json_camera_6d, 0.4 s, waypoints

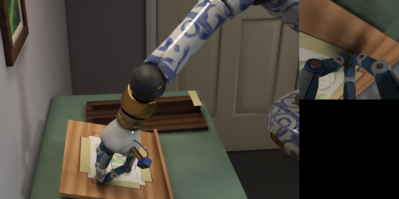R -103 171 1032, -39 82 42, -91 -30 -27, 0, tips 0 -8 147, 6 5 148, -7 5 147. Camera 1472, -1 -90 -43
{"arm": {"position": [-0.103, 0.171, 1.032], "rotation": [0.089, 0.492, -0.866, -0.915, -0.304, -0.266], "gripper": 0.000, "thumb": [0.000, -0.008, 0.147], "index": [0.006, 0.005, 0.148], "middle": [-0.007, 0.005, 0.147]}}

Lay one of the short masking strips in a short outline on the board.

{"arm": {"position": [-0.105, 0.174, 1.034], "rotation": [0.087, 0.494, -0.865, -0.914, -0.305, -0.266], "gripper": 0.009, "thumb": [0.000, -0.015, 0.147], "index": [0.011, 0.007, 0.147], "middle": [-0.011, 0.007, 0.146]}}
